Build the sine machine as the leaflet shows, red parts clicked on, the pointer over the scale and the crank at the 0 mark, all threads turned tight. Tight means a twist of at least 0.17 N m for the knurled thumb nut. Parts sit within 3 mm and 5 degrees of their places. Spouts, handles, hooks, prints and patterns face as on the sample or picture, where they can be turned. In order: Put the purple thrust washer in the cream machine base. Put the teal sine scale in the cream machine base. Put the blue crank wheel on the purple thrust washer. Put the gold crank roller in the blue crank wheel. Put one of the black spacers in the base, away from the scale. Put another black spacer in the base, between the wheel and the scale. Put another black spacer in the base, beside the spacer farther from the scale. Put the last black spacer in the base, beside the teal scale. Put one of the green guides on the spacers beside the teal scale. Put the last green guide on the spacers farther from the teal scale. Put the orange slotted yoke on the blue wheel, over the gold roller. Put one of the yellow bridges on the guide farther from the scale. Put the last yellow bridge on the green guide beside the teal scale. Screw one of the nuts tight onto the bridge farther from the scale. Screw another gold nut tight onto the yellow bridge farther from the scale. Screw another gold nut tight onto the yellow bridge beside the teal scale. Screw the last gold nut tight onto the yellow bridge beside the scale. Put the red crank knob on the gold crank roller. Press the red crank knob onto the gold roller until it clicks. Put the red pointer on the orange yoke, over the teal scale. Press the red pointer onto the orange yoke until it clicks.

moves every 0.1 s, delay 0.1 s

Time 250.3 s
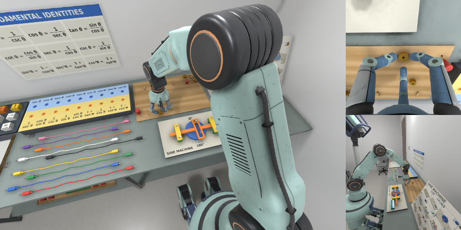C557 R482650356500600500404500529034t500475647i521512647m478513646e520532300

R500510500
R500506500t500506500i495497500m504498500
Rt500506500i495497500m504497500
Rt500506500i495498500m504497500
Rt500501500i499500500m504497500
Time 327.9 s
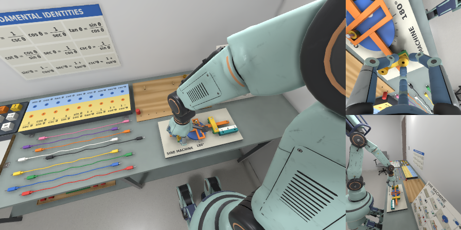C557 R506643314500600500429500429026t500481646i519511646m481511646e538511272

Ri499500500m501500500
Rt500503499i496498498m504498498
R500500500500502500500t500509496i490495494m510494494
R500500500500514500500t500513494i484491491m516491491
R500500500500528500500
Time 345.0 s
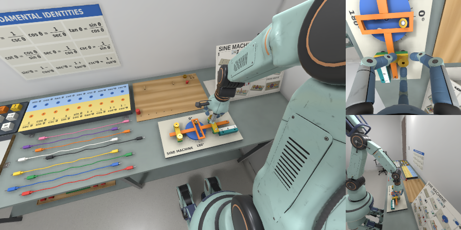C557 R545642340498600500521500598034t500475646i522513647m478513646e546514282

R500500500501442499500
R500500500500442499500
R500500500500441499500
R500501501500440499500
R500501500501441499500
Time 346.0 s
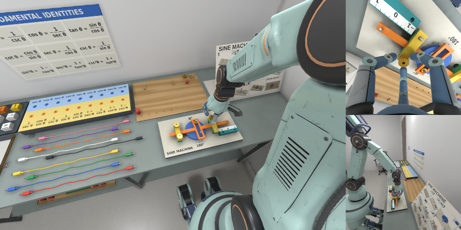C557 R545643340500600501409500458034t500475646i522513647m478513646e546514282

R500500500500440499500
R500500500500444499500t500504500i495497500m504497500
R500500500500462500500t500506500i495497500m505497500
R500500500500483500500t500503499i497498499m503498499
Rt500506497i492495496m507496496
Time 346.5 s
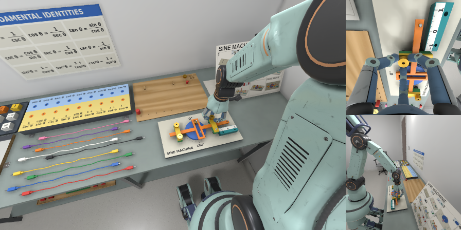C557 R545643340500600501476501403023t500481647i516510647m483510647e546514282

R499500500500499500500t500509495i487492492m512493493
Rt500508496i489493493m511494494
hold
R500499500500504500500t500509496i487492493m512494494
R500499500500525500500t500511495i486491492m513493493
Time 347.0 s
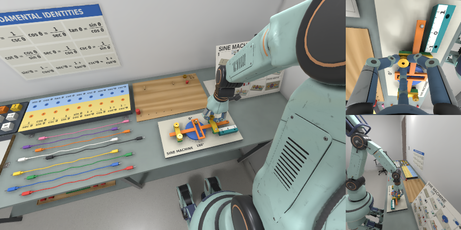C557 R545643340500600500476500403019t500483646i515509646m485509645e546514282

R500499500500547500500t500509496i487492493m511493494
R500499500500557501500t500508496i489493494m509493495
R500499500500559501500t500509496i487493493m510492494
R500499500500560500500t500510495i485492492m512491493
R500499501500559500500t500511495m513491493
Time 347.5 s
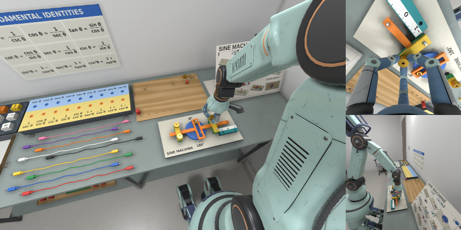C557 R545643340500600500405500469019t500483645i515509646m485509645e546514282

R500499500500558500500
R500499500500559500500
R500499500501560501500
R500499500501560501500
R500499500500560501500
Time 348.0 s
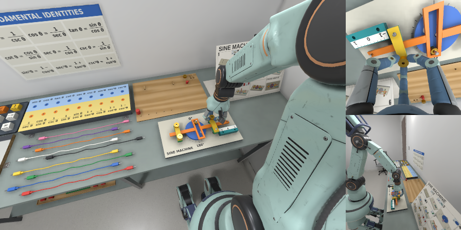C557 R545643340500600501422500563018t500483645i515509646m486509645e546514282

R500499500500559500500
R500499500500558500500m512490493
R500499500500559501500
R500499500500560501500
R500499500501559500500
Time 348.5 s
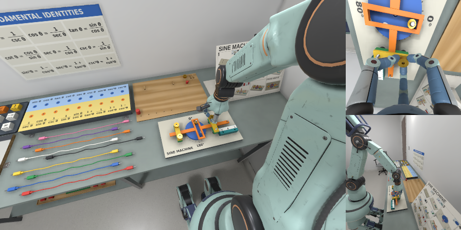C557 R545643340500600500523500597018t500483646i515509646m485509646e546514282

R500499500501558500500
R500499500500558501500
R500499500500559501500
R500499500500559500500
R500499500500560500500
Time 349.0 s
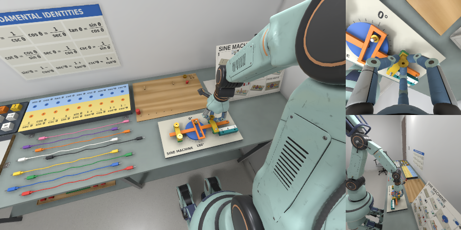C557 R545643340500600500599500513018t500483646i515509646m485509646e546514282

R500499500501560500500
R500499500501558500500
R500499500500559500500
R500499500500560501500
R500499500501557500500t500509496i489493494m509492494
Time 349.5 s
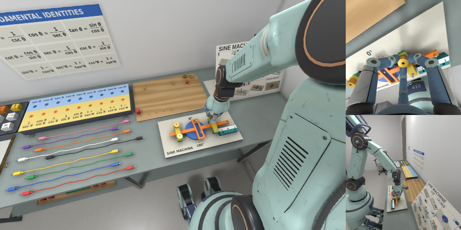C557 R545643340500600500564500423018t500483646i515509646m485509646e546514282

R500498500500539500500t500503499i496497498m503497498
R500499501500521500500t500499500i501501500m499501500
R500499501t500497500i502502500m497502500
R500499500500502500500t500495500i504502500m496502500
Rt500494500i506503500m495502500
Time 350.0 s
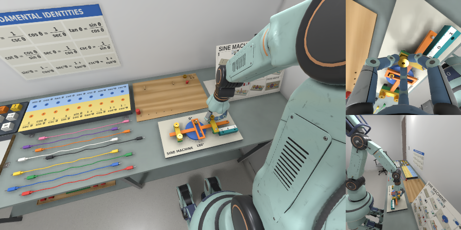C557 R545643340500600500519500402024t500481646i517511646m483511646e546514282

Ri505502500
R500500500500496500500
R499500500500477500500
R499500500500456500500
R500500500500447499500t500499500
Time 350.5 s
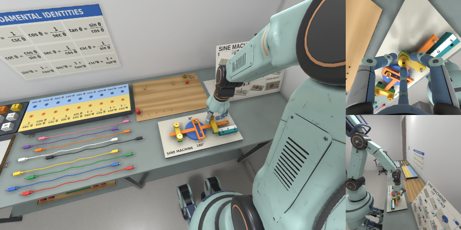C557 R545642340500600500542500409034t500475646i522513646m478513646e546514282

R500500500500446499500t500499500
R500500500500445500500t500499500
R500500500500444500500t500500501
R500500499500445500500
R500500499499444499500
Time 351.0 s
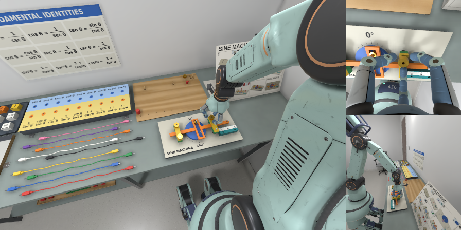C557 R545643340500600501600500499035t500475647i522513646m478513646e546514282

R500500500500445499500
R500500501500445500500
R500500500499445500500
R500500500499445499500
R500500500500444500500
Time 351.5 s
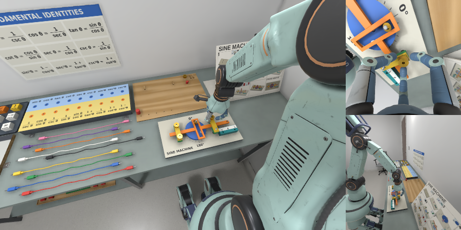C557 R545643340500600500560500580034t500475647i522513646m478513646e546514282

R500500500500444500500
R500500500500445500500
R500500500500445499500
R500501500500444499500
R500500500500444500500
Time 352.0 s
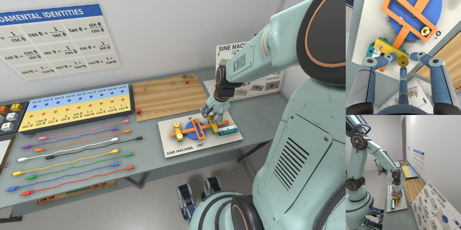C557 R545643340501600501451500587034t500475647i522513646m478513646e546514282

R500500500499445500500
R500500500499445499500
R500500500500445499500
R500500500500445500500
R500500500500444500500
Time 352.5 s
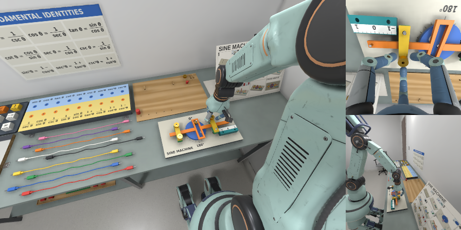C557 R545643340500600500401500513034t500475647i522513646m478513646e546514282

R500500500500444499500
R500500500500445499500
R500500500500445500500t500505500i496498501m504498501
R500500500500445500500
R500500500500448499500t500506500i496498500m504498500
